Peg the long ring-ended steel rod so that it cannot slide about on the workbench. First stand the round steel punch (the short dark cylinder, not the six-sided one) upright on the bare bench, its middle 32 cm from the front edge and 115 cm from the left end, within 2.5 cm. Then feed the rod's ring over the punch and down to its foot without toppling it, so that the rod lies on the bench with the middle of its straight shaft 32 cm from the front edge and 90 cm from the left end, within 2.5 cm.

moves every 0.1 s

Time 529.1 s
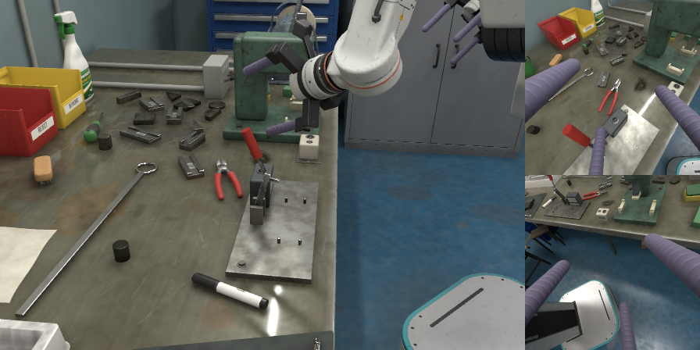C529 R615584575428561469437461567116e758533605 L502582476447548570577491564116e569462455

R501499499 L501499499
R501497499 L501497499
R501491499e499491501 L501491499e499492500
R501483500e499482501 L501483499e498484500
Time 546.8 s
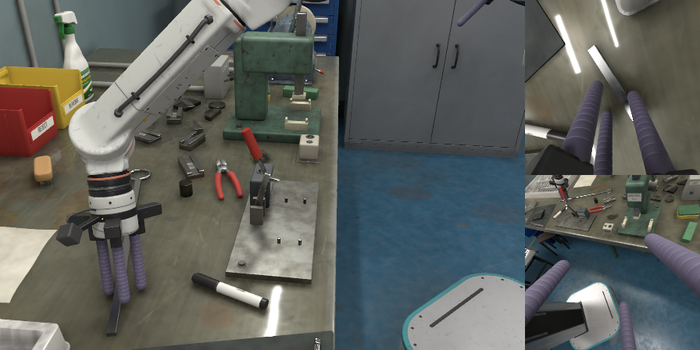C529 R615559574428561468437461567116e758508605 L444639406508595470404515522041e515517440

L520500491508484503500
L518500492508484503500
L517500492508485504497e506491481
L515500492508486504497e506490487
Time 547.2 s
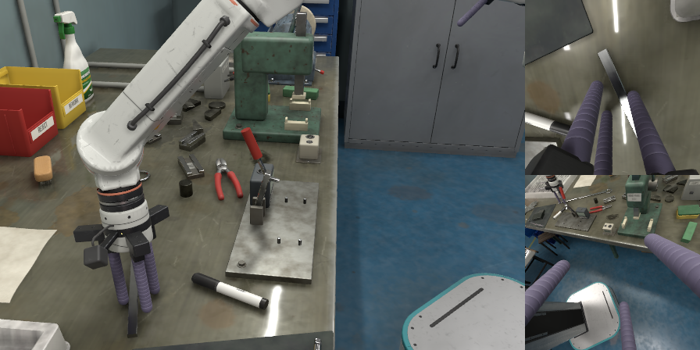C529 R615559574428561468437461567116e758508605 L451639402509598484400509500041e519512430

L513500491508486505497e506491487
L510500492508487505500
L509500492507489505500
L507500493505492504500
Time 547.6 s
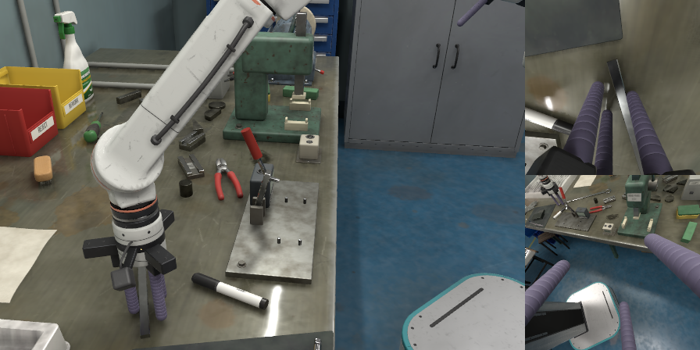C529 R615559575428561468437461567116e758508605 L455639399502600497402502482038e522508424

L505500494503494502500
L503500496501496501500
hold
hold
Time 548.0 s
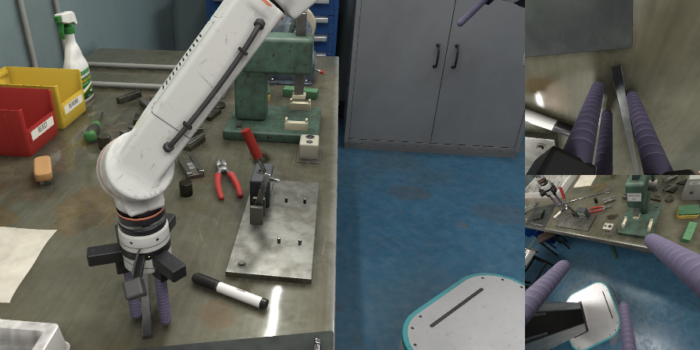C529 R615559575428561468437461567116e758508605 L456640397500600500403500475038e523507422

hold
L502499497e502504493
L503499494e503505490
L503500492e502505493
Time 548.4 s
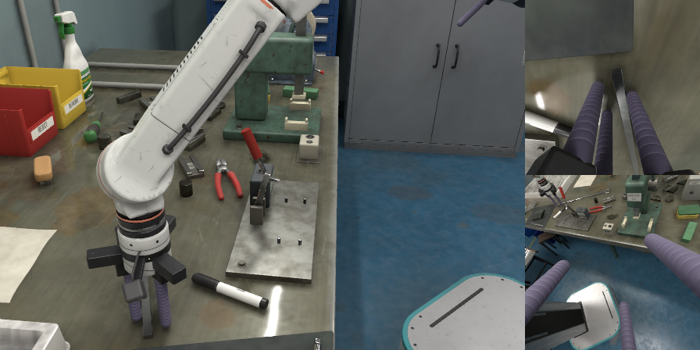C529 R615559575428561468437461567116e758508605 L457640396500600500403500476038e524508419

L503501492e501506494
L502501495500500500482
hold
L502500499
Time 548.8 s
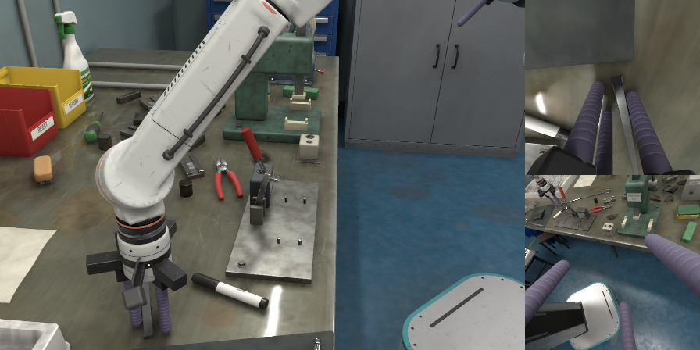C529 R615559575428561469437461567116e758508605 L457640394500600500403500476035e524509418

hold
hold
hold
L502500498500500500497
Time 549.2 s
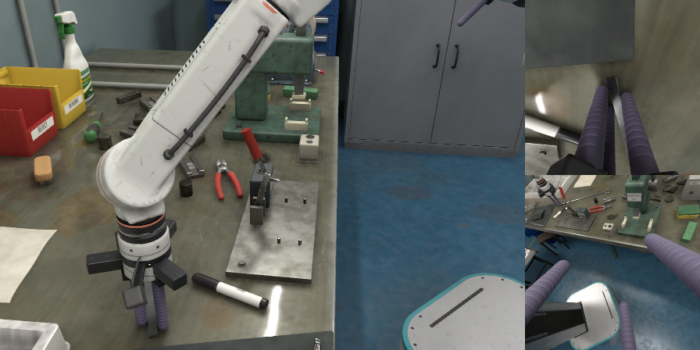C529 R615559575428561469437461567116e758508605 L457640394500600500403500476023e524509418

L503500495
L504500491
L504500490
L504501491500500500515
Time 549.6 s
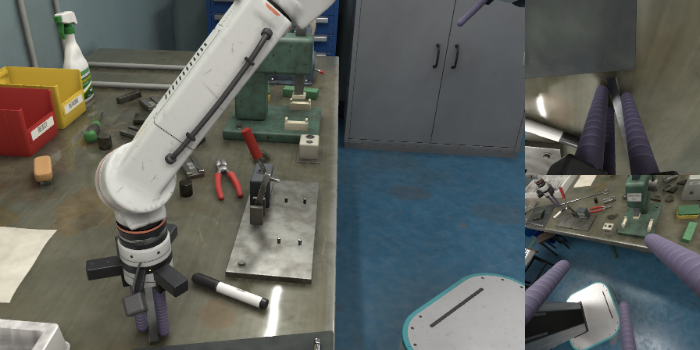C529 R615559574428561468437461567116e758508605 L458640391500600500403500476023e525509417

L503504494500500500506
L502507497
hold
hold
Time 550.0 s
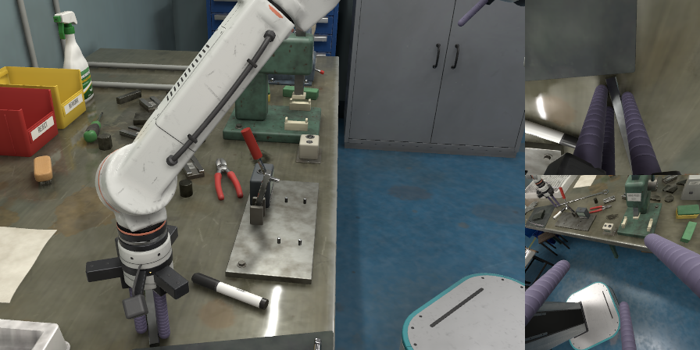C529 R615559575428561468438461567116e758508605 L457640390499600500403500476028e525510416

hold
L504507497
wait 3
L504507497500500499490
L504507497500500499490
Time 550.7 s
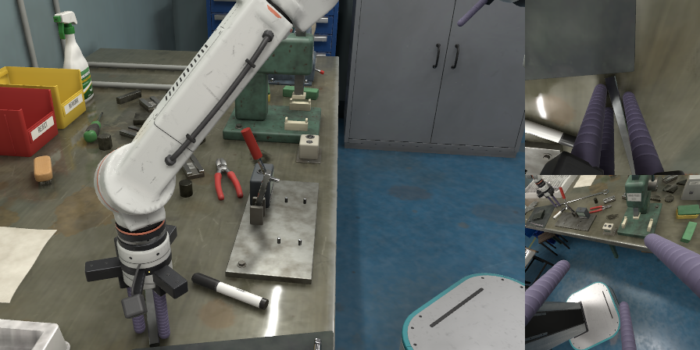C529 R615559575428561468437461567116e758508605 L457640390500600500403500476028e525511416

L504507496500500500490
L504507497500500500490
L504507497500500499490
L504507497500500499490
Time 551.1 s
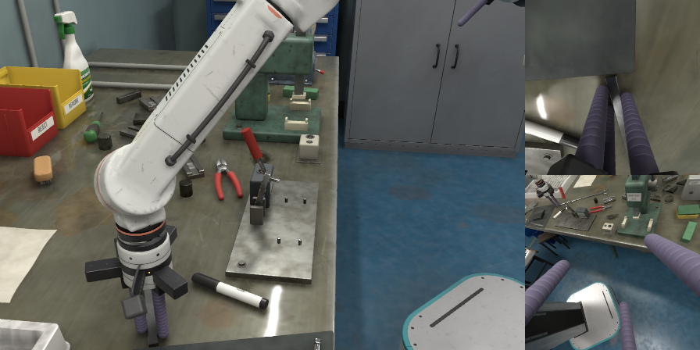C529 R615559575428561468437461567116e758508605 L458640390500600500403500476023e525511416

L504506497
L504503497
L504501498
L503499498
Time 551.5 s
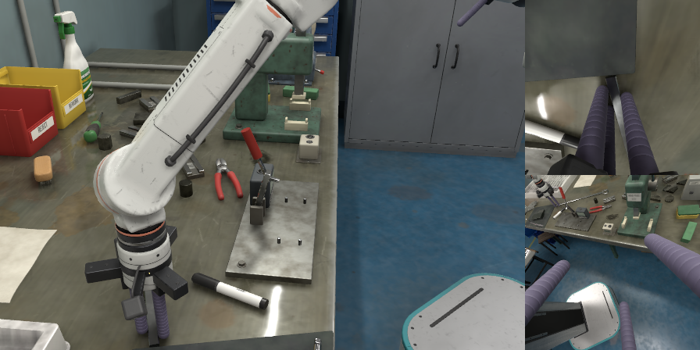C529 R615559575428561468437461567116e758508605 L458640390500600501403500476022e525510416

L503496499499500500500
L502494499498500500500
L501493498
L502494496
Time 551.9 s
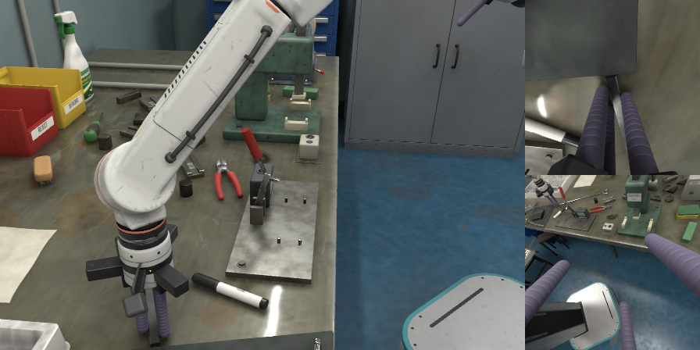C529 R615559575428561469437461567116e758508605 L458639390500600500403500475022e525508417

L502495494
L503496490
L504497488
R502499499 L503499492500500500500
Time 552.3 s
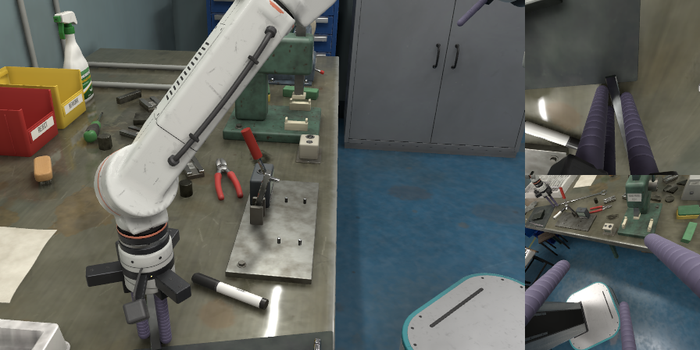C529 R615559574428561468437461567116e758508605 L459639386500600499403500475022e525509416

L501499496
R501500501
L501498499
hold
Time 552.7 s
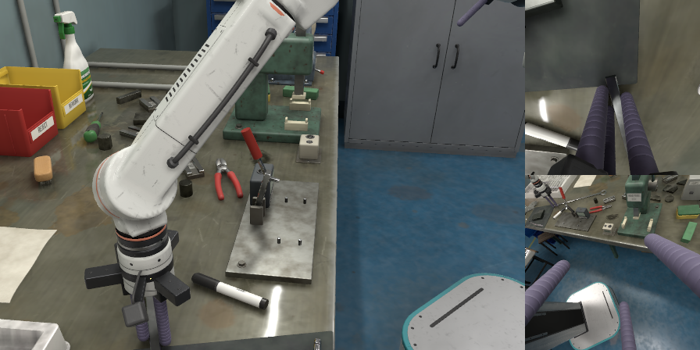C529 R615559575428561469437461567116e758508605 L459639385501600500403501476022e525509416

hold
hold
L501499500500500500517
hold
hold
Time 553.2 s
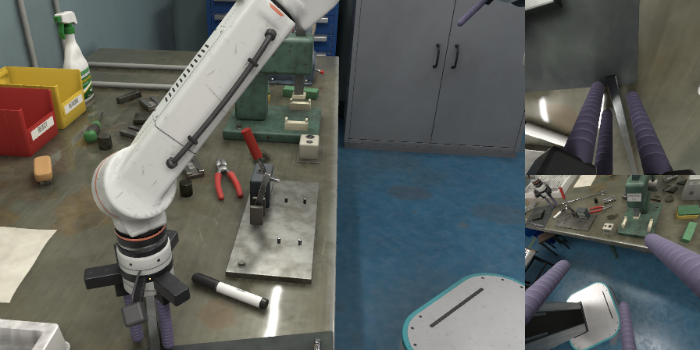C529 R615559574428561469437461567116e758508605 L459639386501600500403501476038e525510416

hold
L502498500
L500493505
L498489512499501500500
L497489519495503498500e497489510
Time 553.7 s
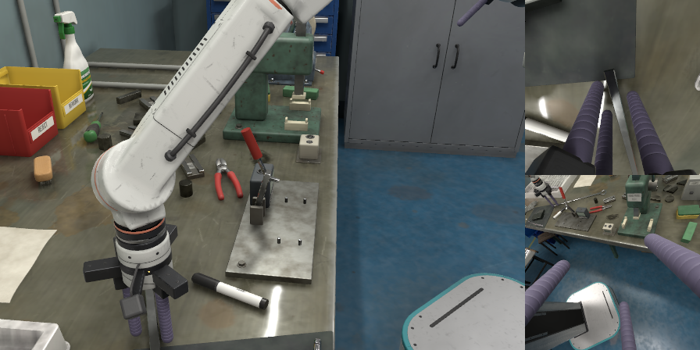C529 R615559574428561469437461567116e758508605 L458637388501600499403501476039e525507418

L496490523492506496497e494493513
L494492528490508494500e493498515
L493493531489508493500e492503516
L493495531489508494500e492506515
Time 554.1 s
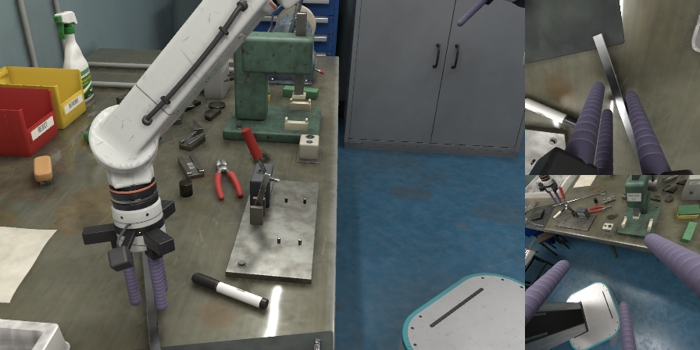C529 R615559575428561469437461567116e758508605 L456634400508598484401506486036e522505424

L493495529489509494500e491509517
L493496528490508494500e491511520
L494496526491507495500e491512519
L494497524491507496500e491512521
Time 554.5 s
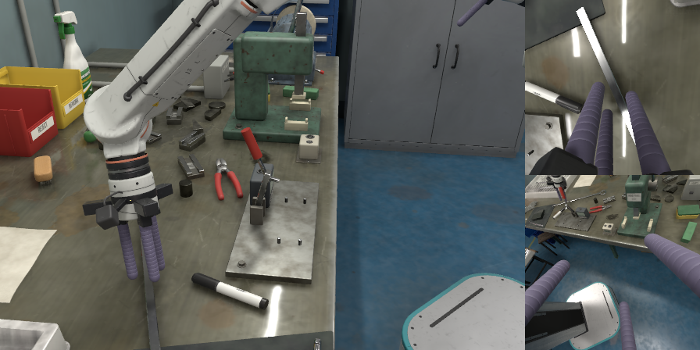C529 R615559575428561469437461567116e758508605 L452633413514594468401513497036e518509432

L494498524491507496500e492512524
L495498524492507495500e490514530
L495498524492507495497e490515534
L494499526491507495497
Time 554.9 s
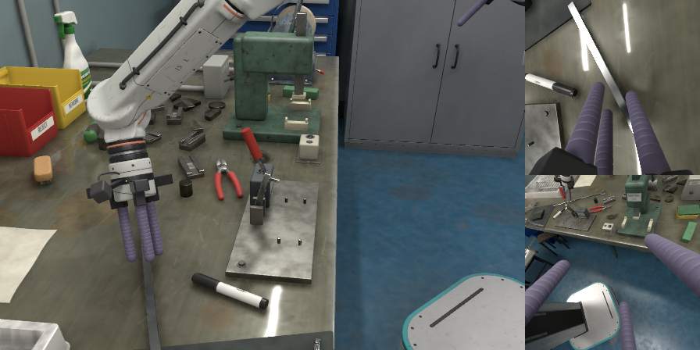C529 R615559574428561469437461567116e758508605 L450633422516588456402520504036e515515444

L493499528490508495500
L493500529490508495500
L493501527491507495500
L494502524492507495500
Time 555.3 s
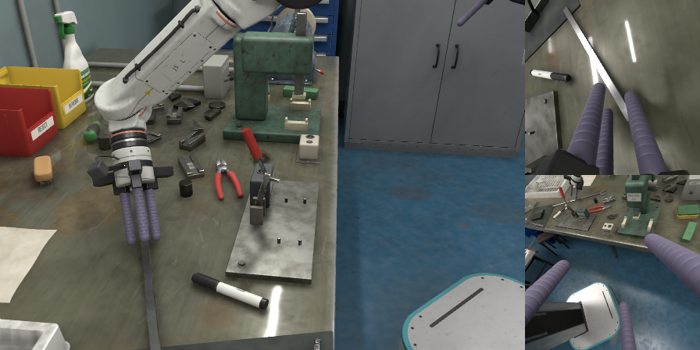C529 R615559575428561469437461567116e758508605 L445634435517578440405530512033e513525463

L496503519495505497500
L498502513498502499500
L500500505
hold
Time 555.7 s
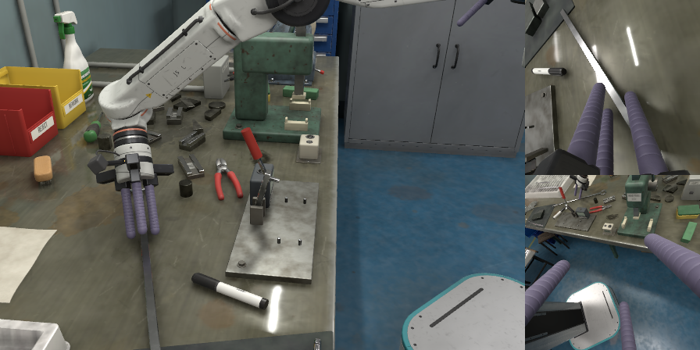C529 R615559575428561469437461567116e758508605 L444635441517575436407534515033e514532470

L501498500
hold
L502500500
L502505501499501500500
L502509501
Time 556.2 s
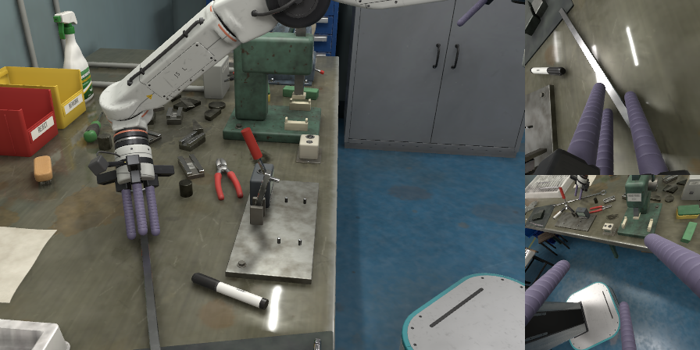C529 R615559574428561469437461567116e758508605 L444636442516574435407534515033e514534470

L502507501500500501500
L502503500
L502503500500500500467
hold
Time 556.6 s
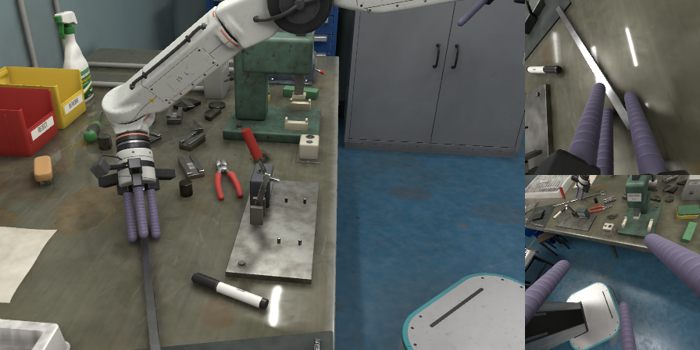C529 R615559574428561468437461567116e758508605 L444638442516574435407533515033e515536471

hold
hold
hold
hold
L501500499
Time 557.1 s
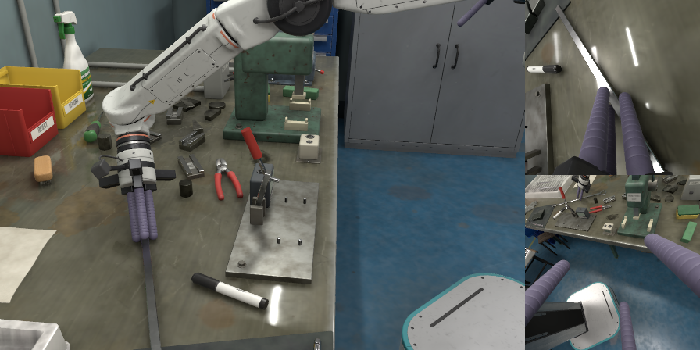C529 R615559575428561468437461567116e758508605 L444638442516574435407534515017e515536471

L501495498
L502489498
L502483498501501500500
L503479498500502500500
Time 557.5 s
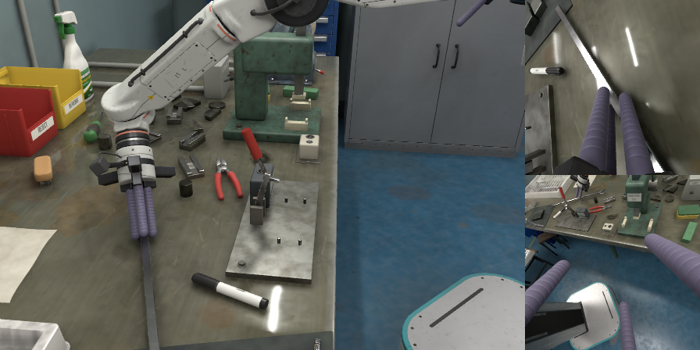C529 R614559574428562468437461567116e758508605 L444636442516574435407534516017e514530470

L504478496500505500500
L505481495500508500500
L507486492500510500500
L507492491499511500500
